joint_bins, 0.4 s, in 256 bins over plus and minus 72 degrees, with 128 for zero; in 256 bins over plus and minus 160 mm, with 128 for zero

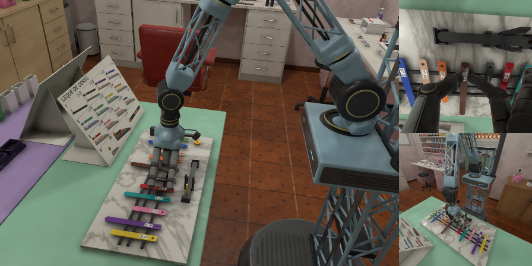R joints -3 38 7 118 -11 24 -71, 624 88 46, 1 0 -100, 0 100 0, 8, tips 0 -17 176, 30 123 158, 0 14 178, -30 123 158. Torso joints 517. Camera 421 944 778, 10 -82 -56, -99 -15 5

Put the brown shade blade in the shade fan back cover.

128 128 128 128 128 128 128 0 128 131 128 128 128 128 128 123 128 128 128 128 128
